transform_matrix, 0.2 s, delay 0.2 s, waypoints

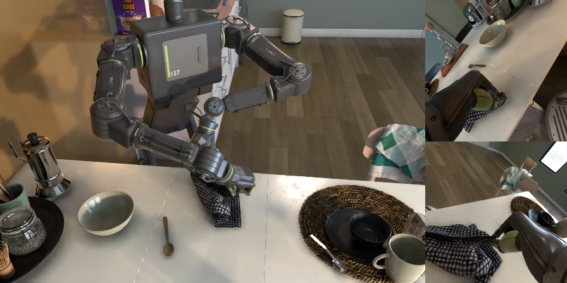R 510 -37 79, -17 1 -99, 3 100 0, 0, tips 15 39 125, 16 54 126, 6 45 62, -10 43 56, -22 42 51. L 311 -87 48, 0 0 -100, -46 89 0, 0, tips 15 -41 125, 16 -55 126, 6 -45 63, -10 -43 56, -22 -41 51. Camera 1182 -425 814, -74 35 -58, 45 89 -4
right matrix: -0.985 0.035 -0.172 0.510 0.034 0.999 0.009 -0.037 0.172 0.003 -0.985 0.079; gripper: 0.000; thumb: 0.015 0.039 0.125; index: 0.016 0.054 0.126; middle: 0.006 0.045 0.062; ring: -0.010 0.043 0.056; little: -0.022 0.042 0.051
left matrix: -0.887 -0.461 0.003 0.311 -0.461 0.887 0.002 -0.087 -0.003 0.000 -1.000 0.048; gripper: 0.000; thumb: 0.015 -0.041 0.125; index: 0.016 -0.055 0.126; middle: 0.006 -0.045 0.063; ring: -0.010 -0.043 0.056; little: -0.022 -0.041 0.051

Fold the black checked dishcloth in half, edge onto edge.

right matrix: -0.980 0.174 -0.091 0.514 0.173 0.985 0.015 -0.051 0.092 -0.001 -0.996 0.109; thumb: 0.020 0.079 0.104; index: 0.025 0.014 0.102; middle: 0.006 0.045 0.063; little: -0.021 0.041 0.051
left matrix: -0.887 -0.461 0.002 0.320 -0.461 0.887 0.003 -0.047 -0.003 0.001 -1.000 0.098; thumb: 0.020 -0.081 0.103; index: 0.025 -0.014 0.102; middle: 0.006 -0.045 0.062; little: -0.021 -0.040 0.052
